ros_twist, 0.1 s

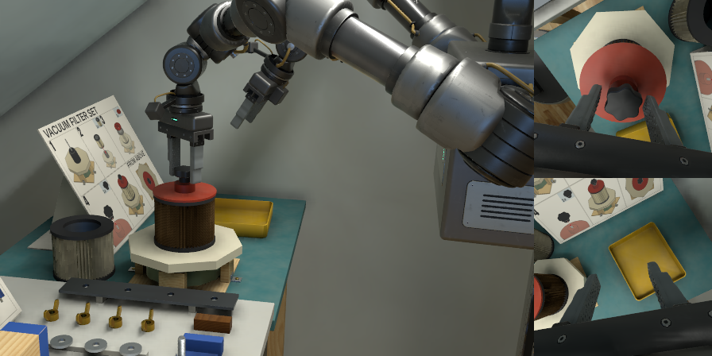R 545 -253 275, 53 -10 -84, -18 -98 0, 62. L 598 -13 214, 0 0 -100, 83 -55 0, 54. Base. Camera 207 1125 575, 19 -94 -29, -98 -21 4

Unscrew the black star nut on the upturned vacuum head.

right_twist: {linear: {x: -0.002, y: -0.002, z: -0.003}, angular: {x: 0.00, y: 0.00, z: 0.00}}
right_gripper: {position: 0.062}
left_twist: {linear: {x: 0.000, y: 0.000, z: 0.000}, angular: {x: 0.00, y: 0.00, z: 0.00}}
left_gripper: {position: 0.054}
cmd_vel: {linear: {x: 0.000, y: 0.000}, angular: {z: 0.00}}
